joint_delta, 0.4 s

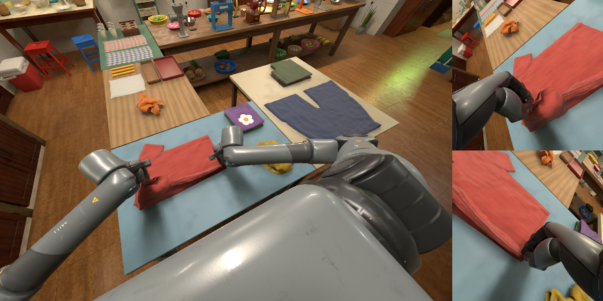R joints 15 59 -53 126 29 -73 61, 424 -177 70, -31 -2 -95, 95 7 -31, 0, tips 15 49 120, 24 56 125, 6 53 124, -13 50 121. L joints 21 52 -47 129 31 -87 64, 452 142 138, -28 0 -96, -96 0 28, 0, tips 17 -45 120, 25 -58 124, 6 -58 124, -13 -53 121. Torso joints 705. Base. Camera 114 -32 687, 49 -25 -83, -46 -89 0

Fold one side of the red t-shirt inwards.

R572458505418633442456501t505521489i498481491m500493496r500500500 L563454504387590485451500t504478489i498519492m500508496r500499500 B500500500
